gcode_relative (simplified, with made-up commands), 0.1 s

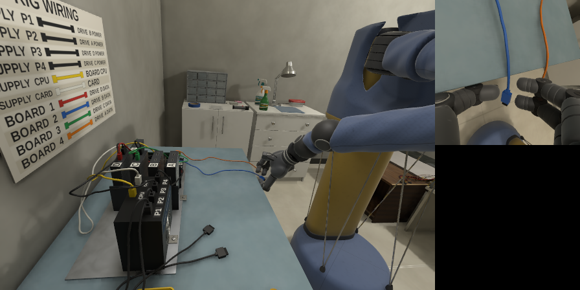R 107 -646 784, -51 -32 -80, -86 26 44, 24, tips 0 -23 158, 15 23 160, -15 23 160. Base. Camera 787 -901 1231, -91 9 -41, 7 100 7

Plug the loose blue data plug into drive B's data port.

G91 G1 X0.0 Y0.0 Z0.0 A0.0 B0.0 C0.0 S24.8
